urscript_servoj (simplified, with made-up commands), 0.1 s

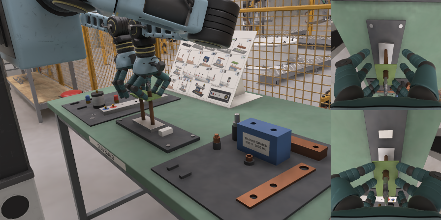R joints 68 22 -90 115 -113 90 93, 333 -3 108, 1 2 -100, -100 1 -1, 37, tips 19 -27 112, 19 27 112, -19 27 112, -19 -27 112. L joints 77 50 -99 130 -108 70 82, 333 94 112, 0 -20 -98, 100 0 0, 67, tips 19 42 131, 19 -42 131, -19 -42 131, -19 42 131. Torso joints 804. Base. Camera -129 -778 381, 52 79 -33, 81 -58 -9
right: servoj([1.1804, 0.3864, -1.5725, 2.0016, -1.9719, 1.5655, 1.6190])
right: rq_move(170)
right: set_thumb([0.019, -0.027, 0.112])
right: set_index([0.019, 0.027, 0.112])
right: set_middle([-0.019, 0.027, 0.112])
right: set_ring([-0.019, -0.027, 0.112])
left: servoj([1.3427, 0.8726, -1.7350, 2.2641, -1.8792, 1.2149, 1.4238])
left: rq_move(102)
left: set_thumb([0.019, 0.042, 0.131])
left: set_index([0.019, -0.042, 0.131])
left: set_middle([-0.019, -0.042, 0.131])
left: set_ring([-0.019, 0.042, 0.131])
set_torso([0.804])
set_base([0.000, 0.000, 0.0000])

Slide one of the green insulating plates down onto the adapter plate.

right: rq_move(204)
right: set_thumb([0.019, -0.025, 0.112])
right: set_index([0.019, 0.021, 0.110])
right: set_middle([-0.019, 0.021, 0.111])
right: set_ring([-0.019, -0.021, 0.110])
left: servoj([1.3440, 0.8705, -1.7327, 2.2625, -1.8760, 1.2150, 1.4226])
left: rq_move(105)
left: set_thumb([0.019, 0.039, 0.131])
left: set_index([0.019, -0.039, 0.131])
left: set_middle([-0.019, -0.039, 0.131])
left: set_ring([-0.019, 0.039, 0.131])
